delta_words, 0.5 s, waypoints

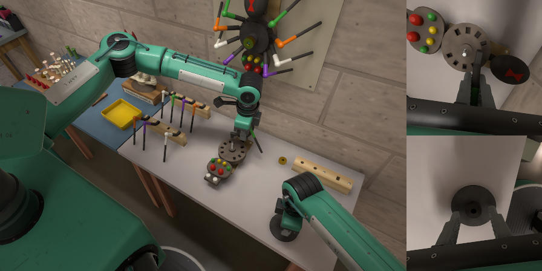R 187 758 280, 0 100 0, -34 0 -94, 48. L 85 672 557, -3 100 1, 37 0 93, 11. Base. Camera 801, -6 76 64, 100 8 0

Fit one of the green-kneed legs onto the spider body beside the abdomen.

R right 0 L right 40 down 28 away 8 tipaway 1 ccw 33 tipright 1 close 11 B500500500
